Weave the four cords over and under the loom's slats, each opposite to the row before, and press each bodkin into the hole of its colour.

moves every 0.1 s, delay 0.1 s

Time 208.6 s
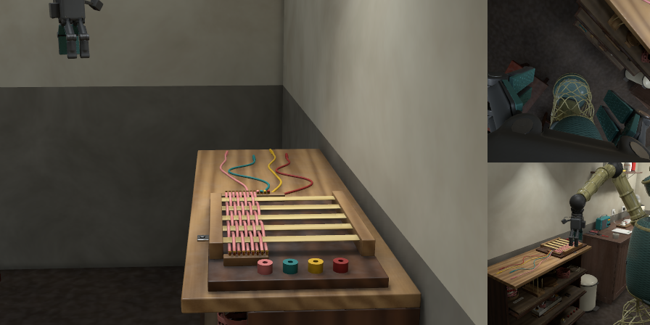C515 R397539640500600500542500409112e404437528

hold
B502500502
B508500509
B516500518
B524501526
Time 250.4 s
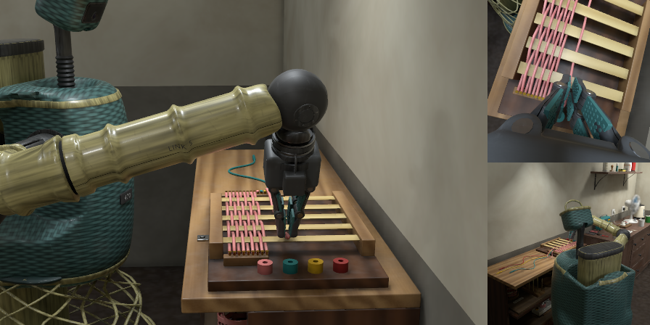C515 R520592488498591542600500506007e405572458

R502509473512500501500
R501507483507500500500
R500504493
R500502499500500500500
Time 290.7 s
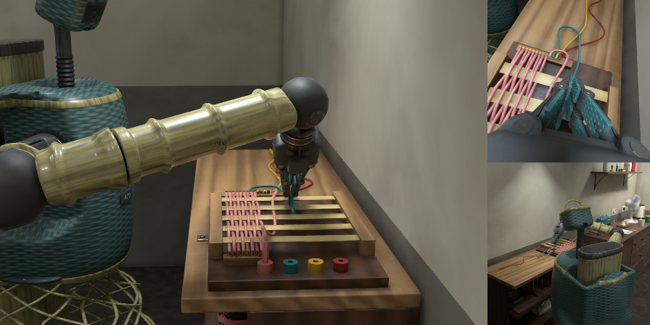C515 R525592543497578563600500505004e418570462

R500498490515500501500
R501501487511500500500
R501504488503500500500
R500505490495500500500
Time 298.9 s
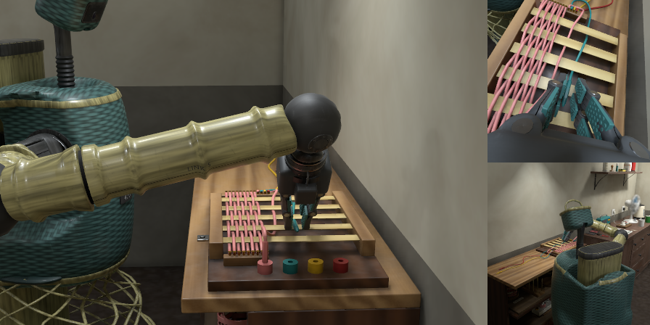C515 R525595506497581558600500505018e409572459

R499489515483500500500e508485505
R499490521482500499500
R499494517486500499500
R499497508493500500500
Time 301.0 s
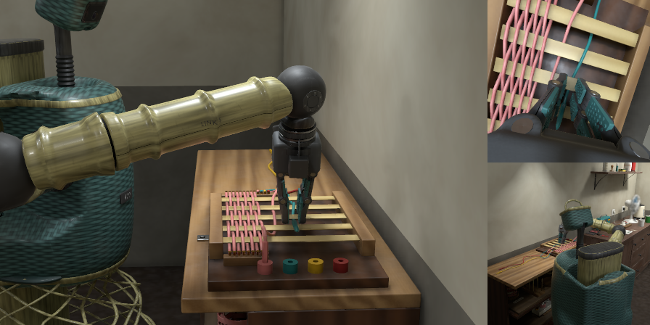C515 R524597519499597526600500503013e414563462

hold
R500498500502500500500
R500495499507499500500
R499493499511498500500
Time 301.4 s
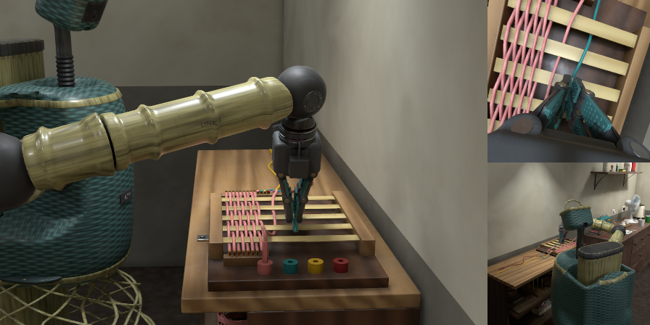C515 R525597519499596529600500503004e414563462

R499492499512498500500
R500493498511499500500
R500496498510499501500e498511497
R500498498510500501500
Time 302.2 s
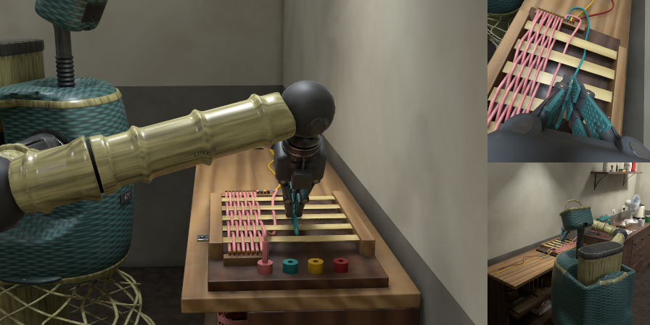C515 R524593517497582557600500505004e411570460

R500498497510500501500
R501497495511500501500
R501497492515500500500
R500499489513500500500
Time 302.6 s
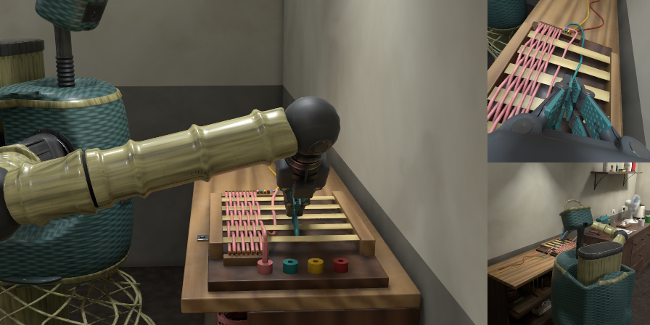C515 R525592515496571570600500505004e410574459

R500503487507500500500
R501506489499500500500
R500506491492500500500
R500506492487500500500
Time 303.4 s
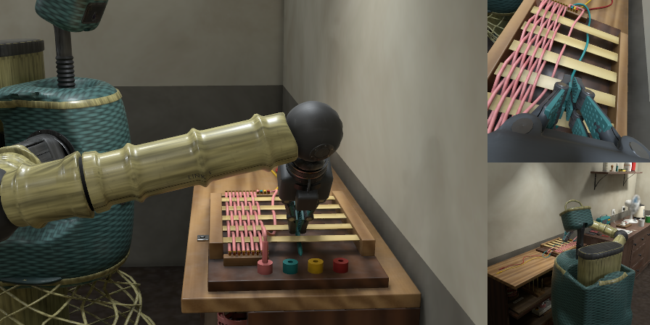C515 R525597505497581558600500505004e409574459

Re501496501
hold
hold
hold
hold
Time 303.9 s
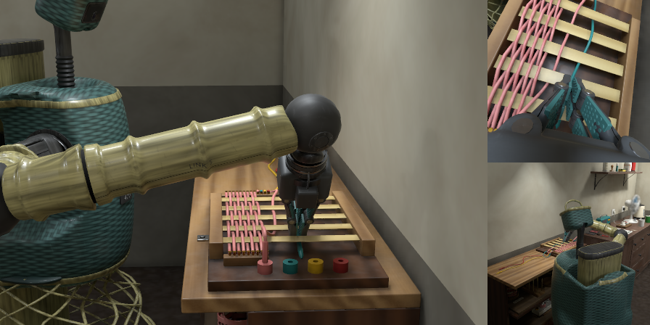C515 R525598504497586551600500505004e410572459

R500500501500500500512
hold
hold
hold
R500494499
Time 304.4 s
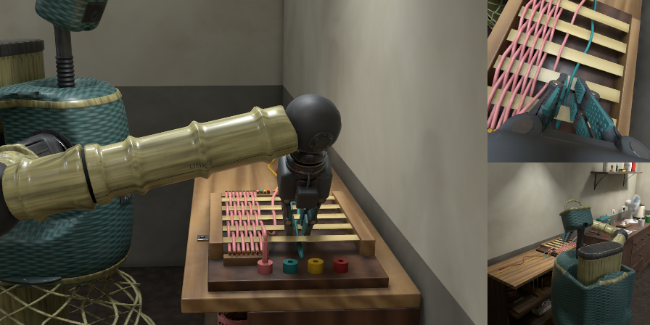C515 R525599504497586551600500505016e410572459

R500484497501500500500
R500483486
R501491469502500500500
R502502464505500500500e500509498
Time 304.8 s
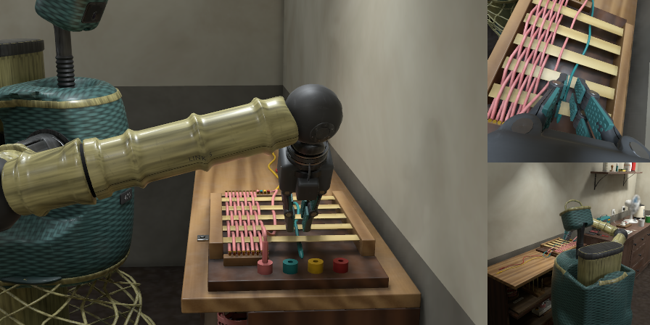C515 R525594501497586551600500505016e410570459

R502509474509500500500
R501513488512500500500
R500513498511500500500
R499511502510500500500
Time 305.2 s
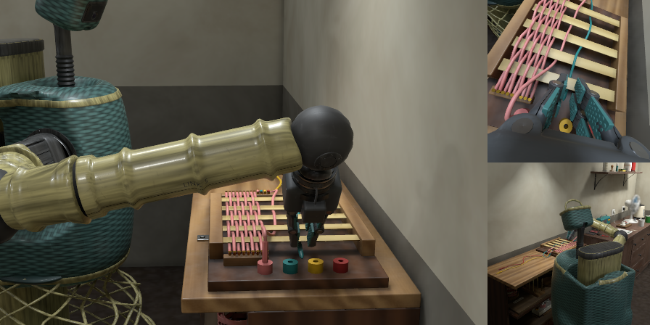C515 R526597489497578562600500505016e410575458

R500507504509500501500
R500504505507500501500
R500503507504500500500
R499502506502500500500
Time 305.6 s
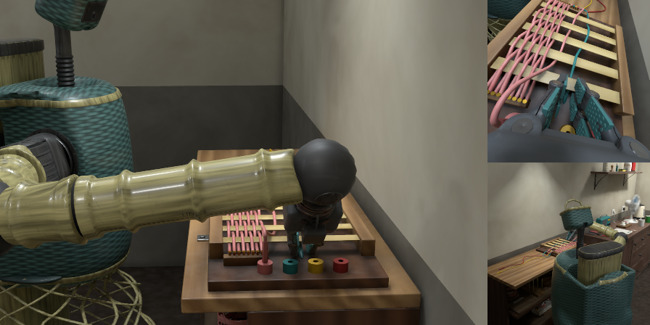C515 R526601491496569572600500506016e410579458

R500502504501500500500
hold
hold
R500502503499500500484
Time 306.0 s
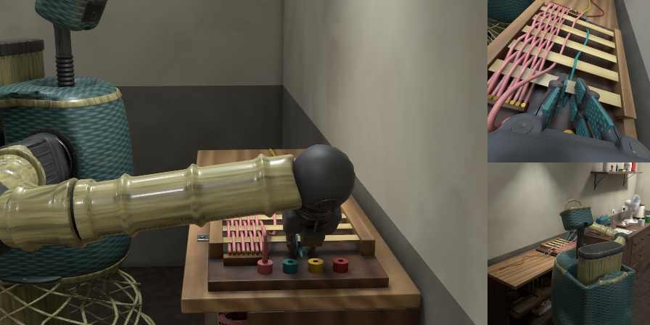C515 R526601492496567574600500506016e409579458

hold
R500502503
hold
hold
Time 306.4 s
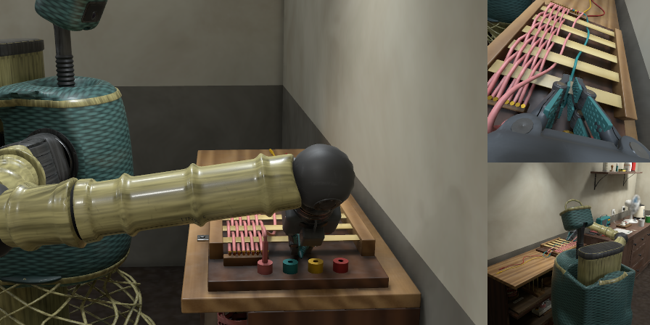C515 R525601492496567574600500506007e409579458

hold
R501499500493500499500
R501497497486500499500
R502496494481500498500
R502495490477500498500
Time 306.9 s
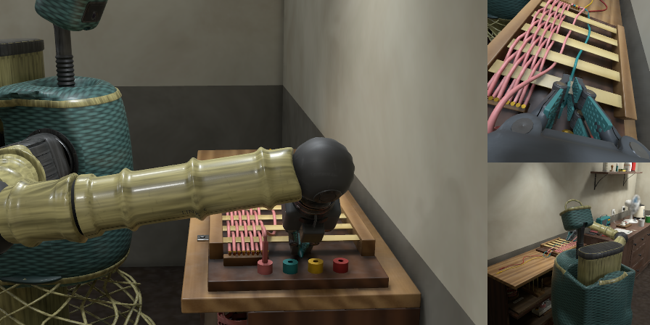C515 R525601492495572569600501506007e409578458

R502494486473500497500
R502493482470500497500e501480504
R504490476470500497500e503482504
R504490478480499498500e504485504
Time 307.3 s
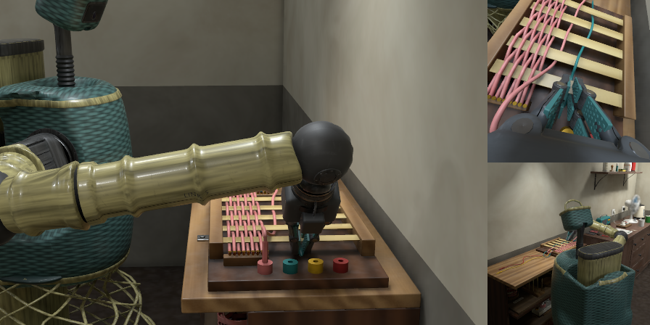C515 R526600490496582557600501505007e410575458

R506493485499499500500
R507496483507500500500
R508498484509500500500
R507499486508500500500
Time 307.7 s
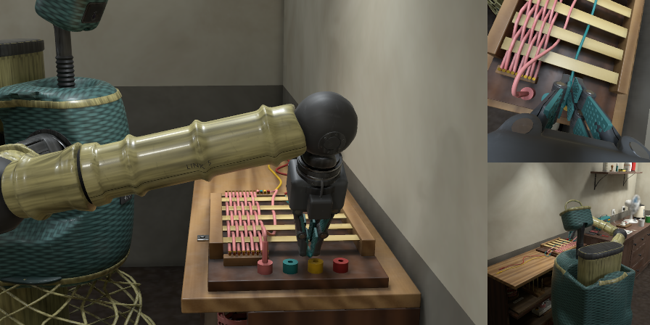C515 R528596481497588547600500506007e412571460

R505501491506500500500
R502503495504500500500
R500502498
hold
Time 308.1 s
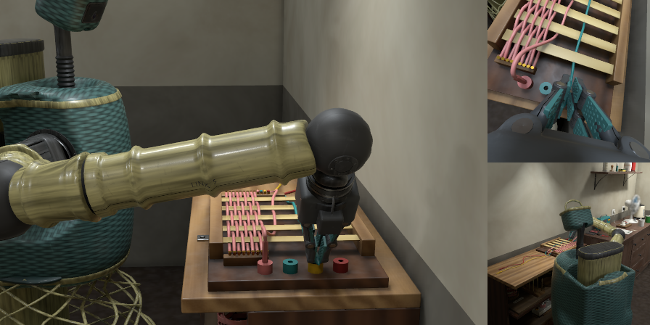C515 R530597476497583555600500506007e415573460

hold
R500499501500500500511
hold
hold
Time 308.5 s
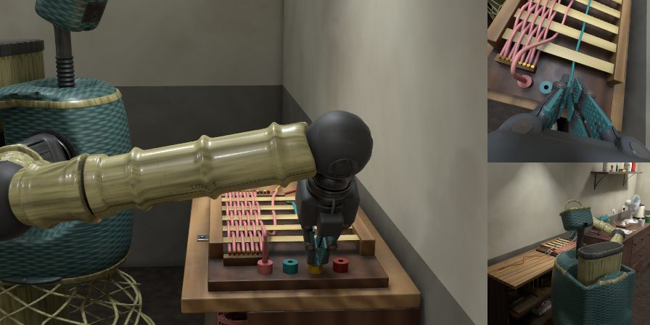C515 R530597476497583556600500506012e415573460

hold
R500499502499500500500
R500494506493500500500
R500488511487500499500
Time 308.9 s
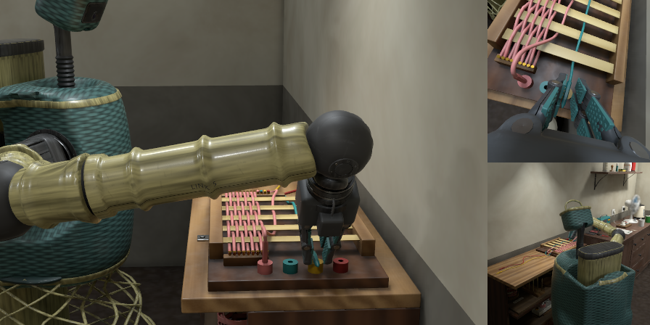C515 R530597476497583555600500506018e415573460

R499487518484500499500
R499491520485500500500
R500495512491500500500
R500498504
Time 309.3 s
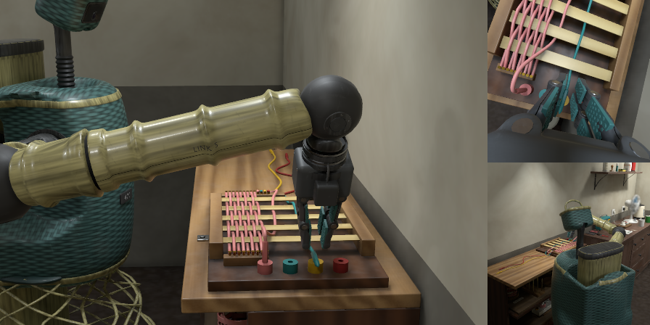C515 R530593482498593537600500506018e414567461

Re500504499
hold
hold
hold
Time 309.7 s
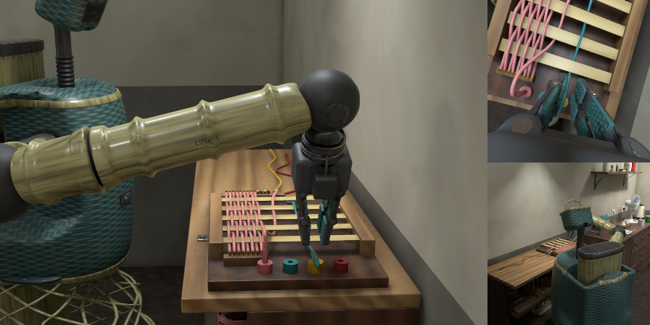C515 R530593483498594534600500506018e414567461

R500500501492501500500
R500502500483501499500
R500502501475501499500
R500503500470501499500e502485505
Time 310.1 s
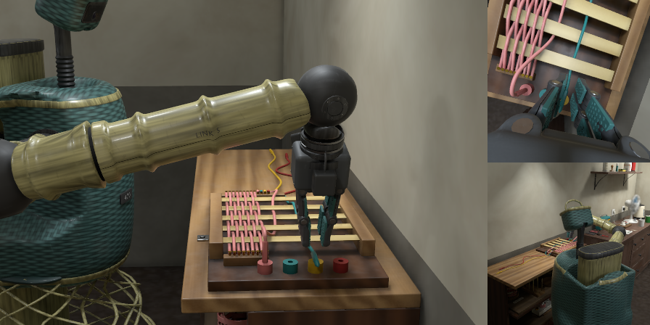C515 R530593483499597523600500505018e414565462

R500505498467501499500
R500506498466501499500
R501505497466501500500e507475510
R501506496467501500500e509468514
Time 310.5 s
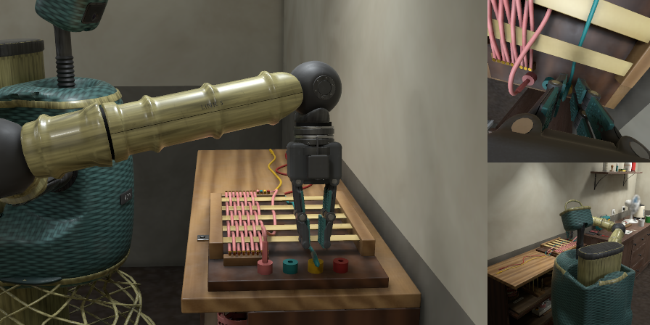C515 R530596482501597475600500503018e415558464

R501505496472501500500e508464517
R500504497477501500500e508465518
R500502498483500500500e507472515
R500502498489500500500e505482511
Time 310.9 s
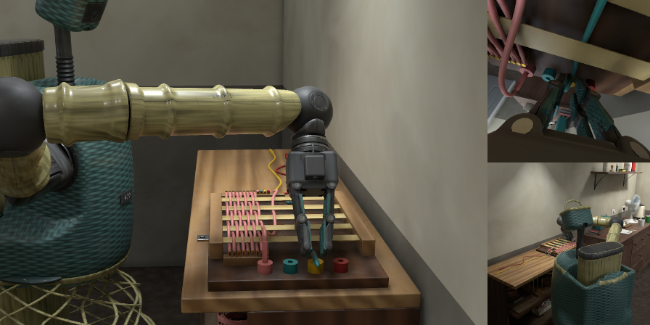C515 R530598480501578437600500502018e418543471

hold
R500500500499500500500
hold
hold
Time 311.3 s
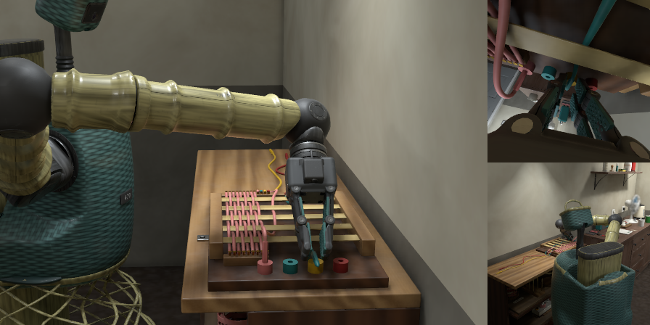C515 R530598479502571430600500502018e420538474

hold
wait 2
R500499501500500500482
hold
hold
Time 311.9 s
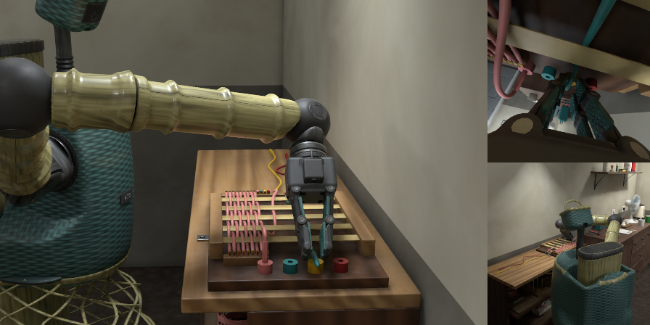C515 R530598479502571430600500502012e420538474

hold
hold
R500496499506500500500
R500492498513500500500
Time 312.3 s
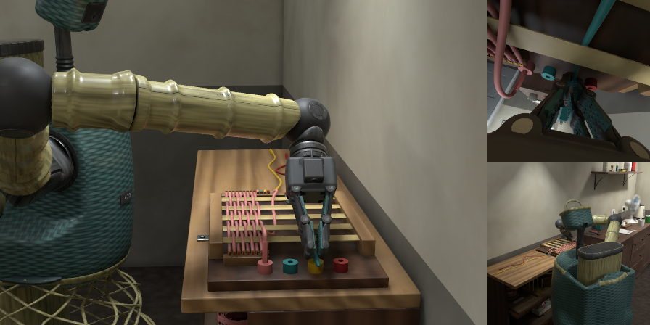C515 R530598479502572430600500502008e420538474

R498488497521500500500
R497487496527500500500e483513488
R496488496530499500500e483518486
R494491497531499500500e485519487
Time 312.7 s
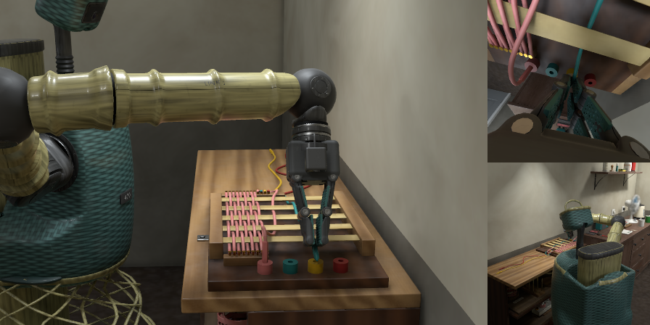C515 R530593478501591459600500502008e414542470

R492492498532499500500e486520488
R490494499533499501500e488522488
R489497499534499501500e490524488
R489500499534499501500e491525489
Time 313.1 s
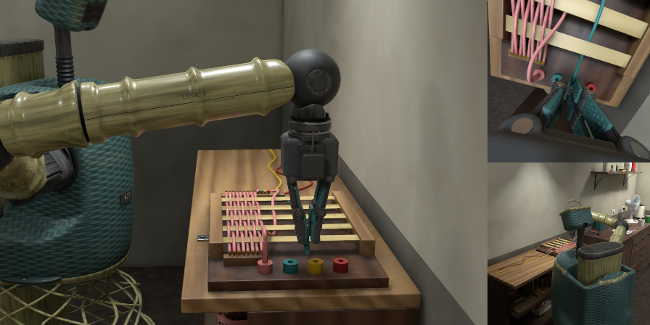C515 R526590477500600506600500504008e408550465

R489503500534499501500e493526490
R489505501533499501500e495526491
R492506502528499501500e497524493
R495506502523499501500
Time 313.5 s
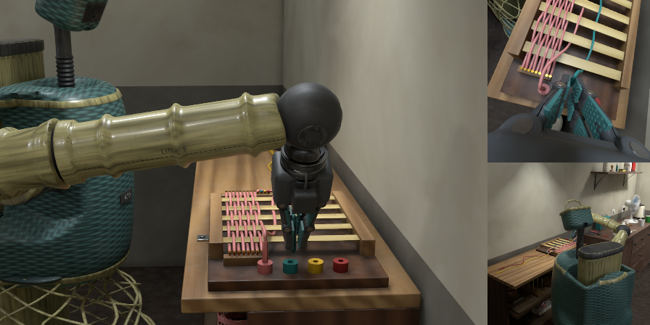C515 R521592477498585553600500505008e405561460

R497504502516500501500
R498503501510500501500
R499501501505500500500
R500501501502500500500
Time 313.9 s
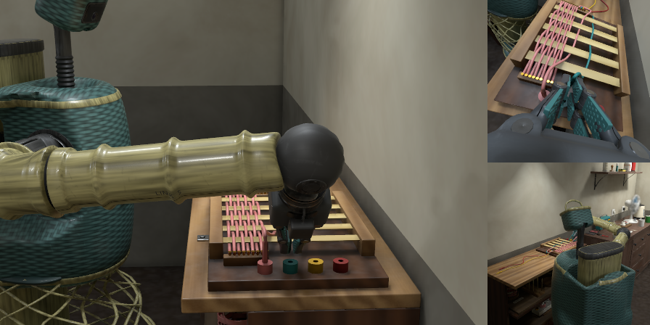C515 R520594477496571570600500505008e405568459

R500499501
hold
hold
R500500501
hold
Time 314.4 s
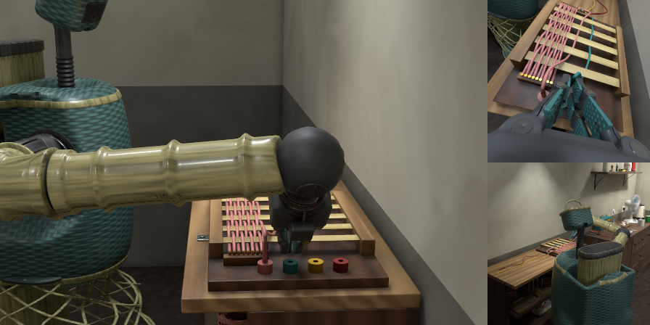C515 R520594477496570571600500505008e405568459

hold
R500499497
R500498492
R500499489
R500501490
